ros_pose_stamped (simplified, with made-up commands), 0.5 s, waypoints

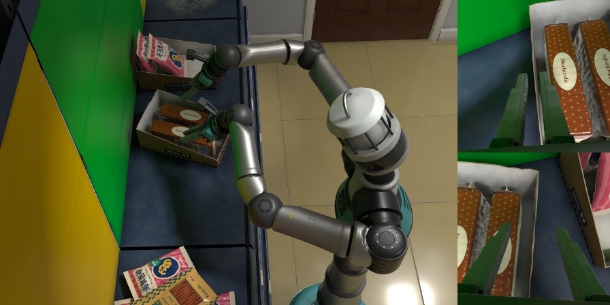R 505 -425 1336, 56 -20 -81, -34 -94 0, 56. L 508 -246 1331, 70 -25 -67, -34 -94 -1, 14. Camera 358 757 2643, 2 -58 -81, -100 2 -3
right_pose: {position: {x: 0.5046, y: -0.4251, z: 1.3356}, orientation: {x: 0.936, y: -0.164, z: 0.307, w: 0.053}}
right_gripper: {position: 0.0563}
left_pose: {position: {x: 0.5078, y: -0.2459, z: 1.3311}, orientation: {x: 0.900, y: -0.161, z: 0.398, w: 0.068}}
left_gripper: {position: 0.0144}

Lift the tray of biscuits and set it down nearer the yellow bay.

right_pose: {position: {x: 0.5043, y: -0.4247, z: 1.3352}, orientation: {x: 0.936, y: -0.163, z: 0.307, w: 0.053}}
left_pose: {position: {x: 0.5096, y: -0.2501, z: 1.3291}, orientation: {x: 0.900, y: -0.162, z: 0.399, w: 0.072}}
